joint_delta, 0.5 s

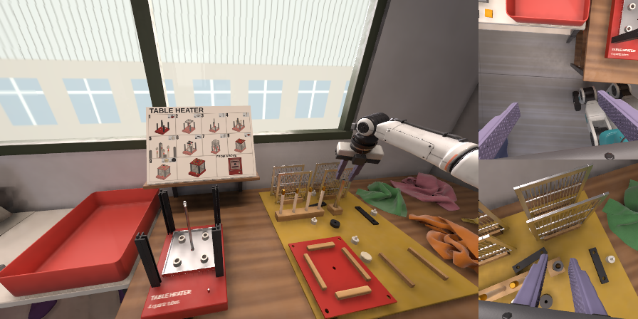R joints 107 69 -99 62 79 -79 35, 546 -648 195, 31 -27 -91, -66 -75 0, 34. L joints 155 52 -123 91 128 -111 35, 380 330 394, 0 0 -100, 0 -100 0, 128. Torso joints 305. Base. Head -21 24. Camera 157 -32 529, 86 -32 -40, -35 -94 0

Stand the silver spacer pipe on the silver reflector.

R462512498517501539515500 B500500500
